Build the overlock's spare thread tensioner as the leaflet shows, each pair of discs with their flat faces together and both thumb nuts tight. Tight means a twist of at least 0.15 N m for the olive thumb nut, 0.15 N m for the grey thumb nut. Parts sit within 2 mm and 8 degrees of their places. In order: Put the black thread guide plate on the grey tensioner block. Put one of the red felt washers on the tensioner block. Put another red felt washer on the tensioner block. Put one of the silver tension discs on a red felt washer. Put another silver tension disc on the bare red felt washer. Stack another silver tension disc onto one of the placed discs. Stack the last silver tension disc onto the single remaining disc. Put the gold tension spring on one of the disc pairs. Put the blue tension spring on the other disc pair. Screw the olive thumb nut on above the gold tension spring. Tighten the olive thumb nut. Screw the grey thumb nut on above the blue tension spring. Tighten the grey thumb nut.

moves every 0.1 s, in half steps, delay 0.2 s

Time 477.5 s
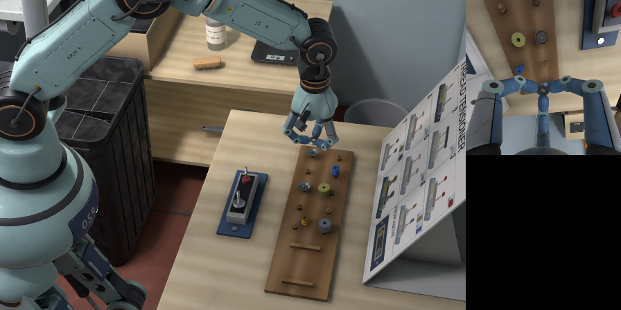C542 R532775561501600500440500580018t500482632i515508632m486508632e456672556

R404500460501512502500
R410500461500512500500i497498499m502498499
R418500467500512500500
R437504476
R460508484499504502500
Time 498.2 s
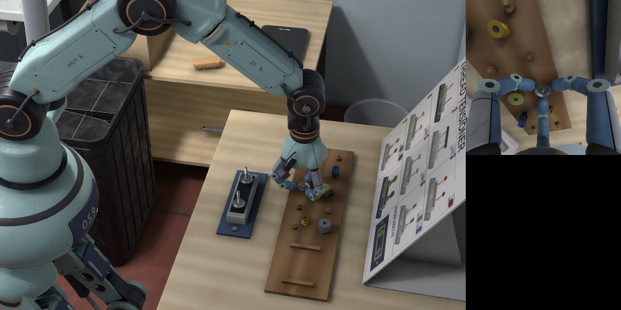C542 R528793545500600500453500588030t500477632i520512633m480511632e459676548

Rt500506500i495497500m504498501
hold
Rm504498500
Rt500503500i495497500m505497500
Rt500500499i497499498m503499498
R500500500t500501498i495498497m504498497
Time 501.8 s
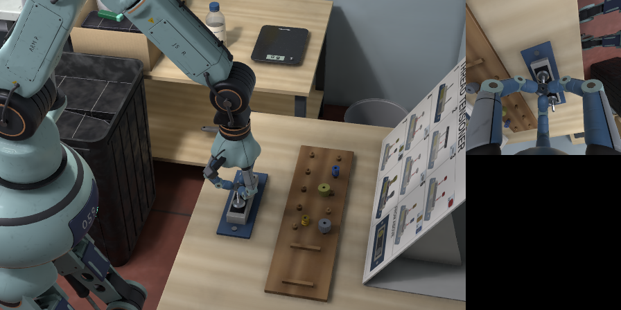C542 R494776530500600500453500588018t500482632i514507632m485508632e431653543

R498508501
R498510501
R500510500
R500512500
R500512500
R500510500
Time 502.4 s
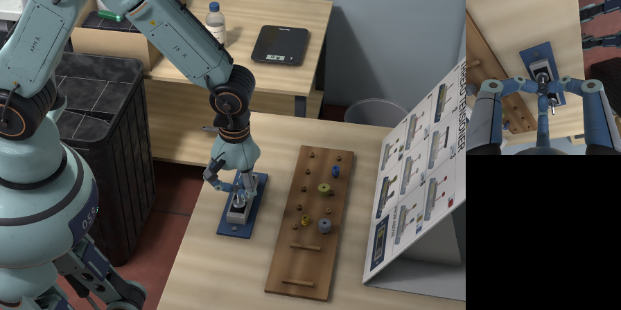C542 R494778530500600500453500588018t500482632i514507632m485508632e433654543

R500510500
R500512500
R500512500
R500510500
R500510500
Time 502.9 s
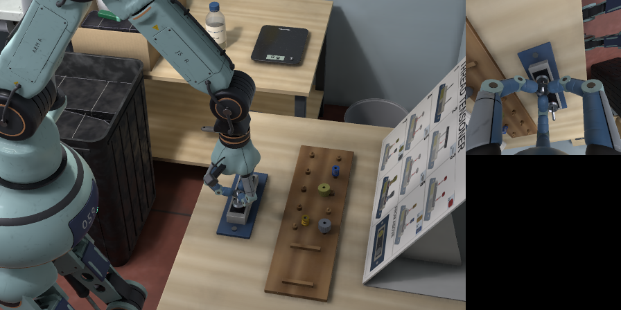C542 R494781530500600500453500588018t500482632i514507632m485508632e434655543

R500510500
R500510500
R500512500
R500512500
hold
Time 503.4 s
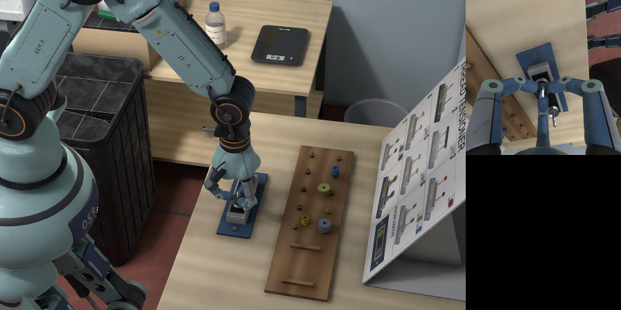C542 R494784530500600500453500588018t500482632i514507632m485508632e436656542

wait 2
Ri500499499m500499499
Rt500501500i500499500m500499500
Rt500498500i502501500m498501500
Rt500497500i503502500m498502500
Ri503502500m498502500
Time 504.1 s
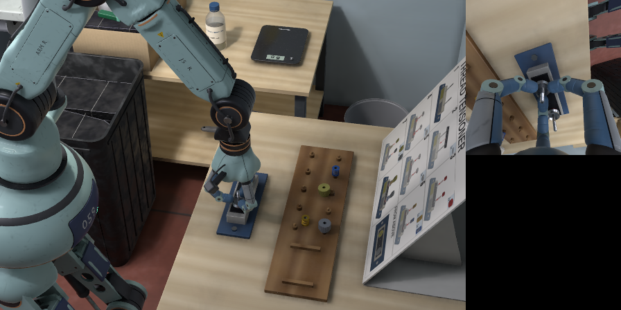C542 R494785530500600500453500588018t500482632i515507632m484508632e437657542

Ri503502500m498502500
Rt500500501
R500496500t500500501m499501501
R500488500i500501501
R500474500
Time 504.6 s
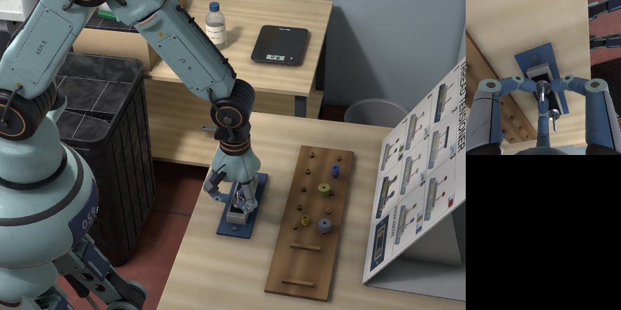C542 R494785530500600500453500588026t500479632i518510632m482510632e437657542

R512462497500502500500
R533458491500508500500
R556470484500514500500
R581492479500516500500
R595510476500518500500
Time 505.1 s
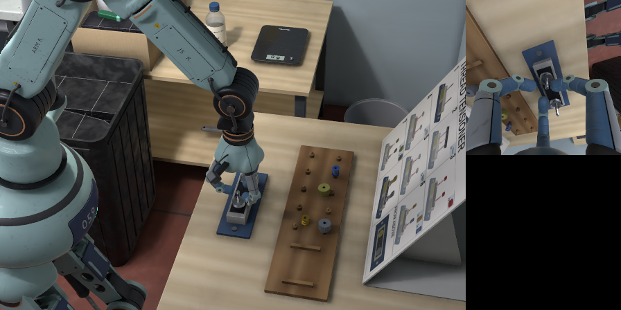C542 R497778529500600500455500589027t500479633i519511633m481511633e434655543

R599518475500520500500
R585522478499518498500
R568530483499514498500
R547534489499512498500
R524532496499508498500
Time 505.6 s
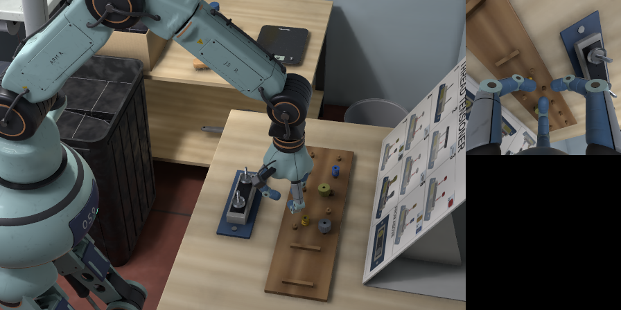C542 R521779523499600500471500596027t500479633i519510633m481511633e450668539

R508524498
R502514499
R500506500
hold
R500500500
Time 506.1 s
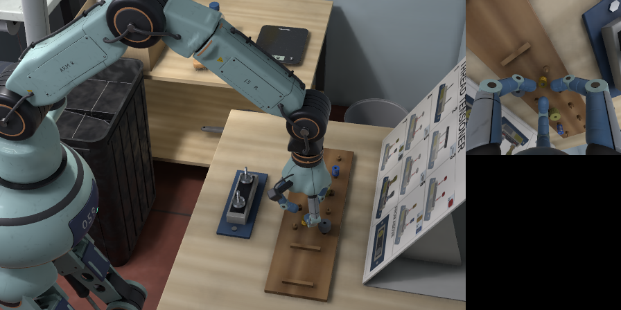C542 R528787521500600500477500597026t500479633i519510633m481511633e457675537

hold
hold
R502516499
R504530499
R502530499
R500522500
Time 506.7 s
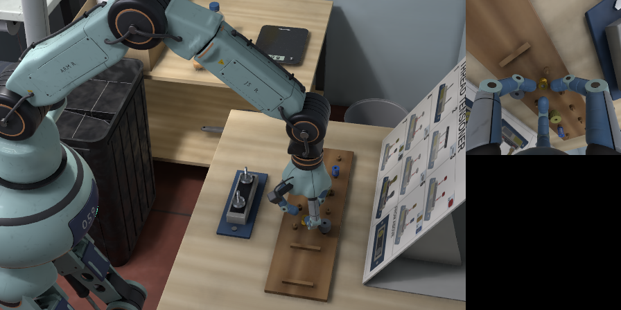C542 R528789521500600500477500597026t500479633i519510633m481511633e457676537

R500512500
hold
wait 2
Rt500505500i495497500m505497500
hold
Rt500505500i495497500m505497500
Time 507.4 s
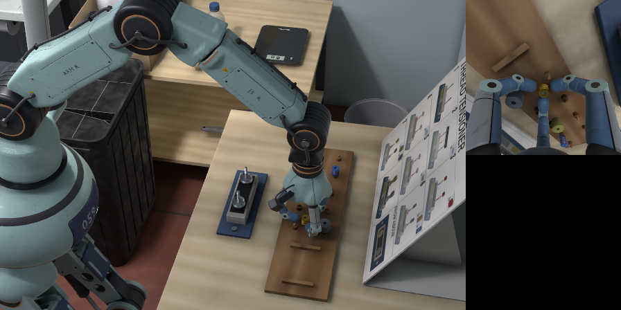C542 R528793521500600500477500597026t500479633i519510633m481511633e459679537

Rt500500499i499499499m501499499
Rt500501499i497498498m503498498
Rt500502500i499499500m502499500
Rt500501500i497499499m503499499
Rm502499499
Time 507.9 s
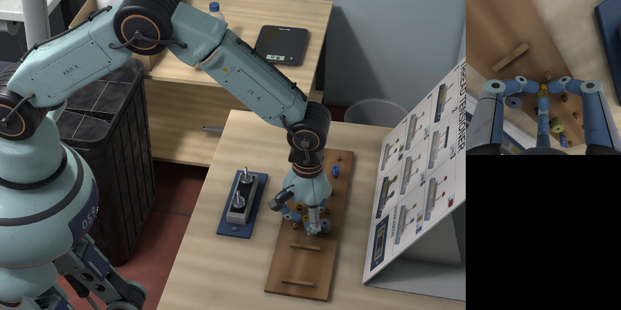C542 R528793521500600500477500597015t500484632i513507632m486508632e459679537

R500494500t500501499i497498498m503498498
R500484500t500502499
R498468501
R498448501m502499499
R490436509
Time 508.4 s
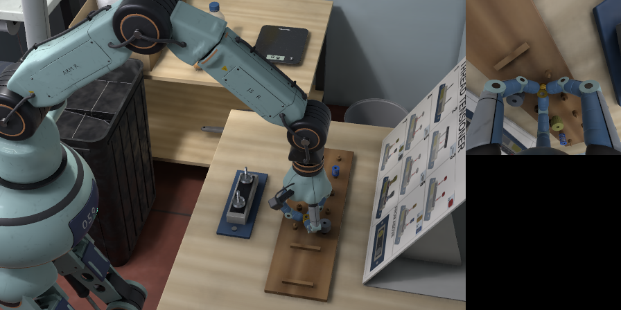C542 R528792521500600500477500597012t500485632i512506632m488507632e459678537

R475430522
R456440537
R440466554
R430488563
R428498562
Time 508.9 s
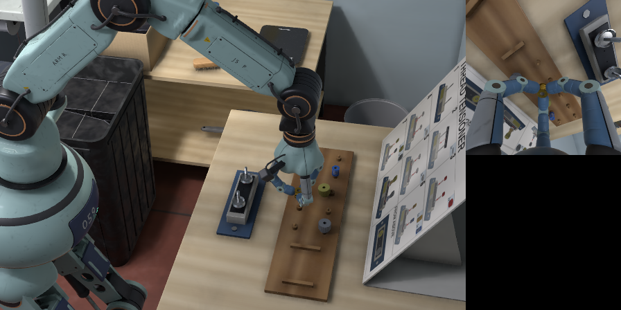C542 R523775526500600500477500597012t500485632i512506632m488507632e449667540

R432500560
R435502557
R446504546
R463508531
R482508517
